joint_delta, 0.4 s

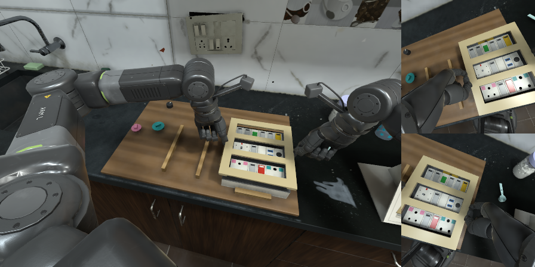R joints 87 14 -84 78 88 -82 57, 468 34 105, -56 9 -82, 82 21 -54, 0, tips 33 78 95, 29 109 122, 5 40 64, -10 38 59, -22 38 55. L joints 77 67 -73 122 82 -85 95, 380 230 106, -31 -48 -82, -70 -47 54, 0, tips 33 -78 95, 29 -110 122, 6 -40 64, -10 -37 59, -22 -37 55. Torso joints 304. Base. Head 38 44. Camera 73 52 537, 54 44 -72, 61 -79 -2

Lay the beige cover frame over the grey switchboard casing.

R495499490499505517487500t500500500i506497501m500500501r500500500l500500500 L489498496499490519491500t500500500i506503500m500500500r500500500l501500500 T502 B500500500 E500500
